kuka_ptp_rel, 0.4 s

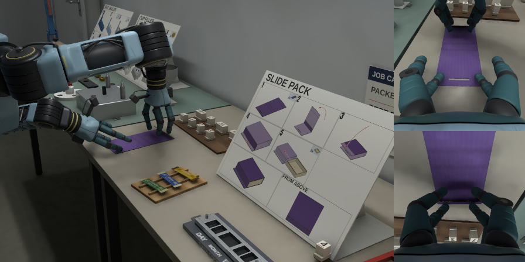R joints 103 39 -121 84 -78 69 154, 539 -231 809, 2 -1 -100, 42 91 0, 41, tips 19 -28 131, 19 29 131, -19 27 133, -19 -29 132. L joints 32 0 -81 105 -19 -80 153, 400 -167 809, 78 -35 -53, -41 -91 0, 112, tips 19 66 131, 19 -66 131, -19 -39 132, -19 39 132. Torso joints 601. Base. Camera -555 -1027 1337, 80 48 -37, 51 -86 0

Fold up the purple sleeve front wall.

R: PTP_REL {A1 4.67, A2 0.67, A3 1.36, A4 0.30, A5 -0.90, A6 3.24, A7 0.18}
R: GRIP(40.9)
R: SET_middle({middle_x 0.0, middle_y 0.1, middle_z -2.1})
R: SET_ring({ring_x 0.0, ring_y 0.4, ring_z -1.4})
